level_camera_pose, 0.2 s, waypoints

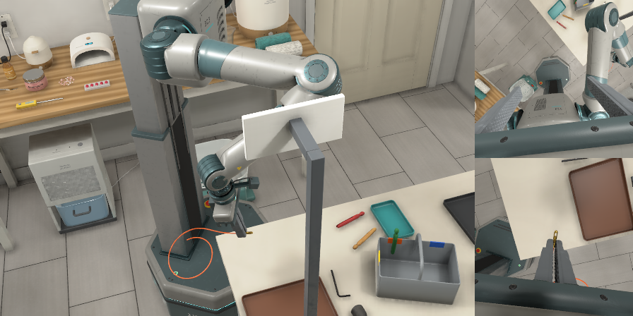R -72 1158 974, 19 98 9, -14 12 -98, 5. L 72 467 1336, 0 100 0, -31 0 -95, 128. Camera 1350, -5 67 74, 100 7 0
R482789493519598509486512402005 L518617584500600500469500405128

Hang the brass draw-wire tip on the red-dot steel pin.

R472777487531594514482520404000
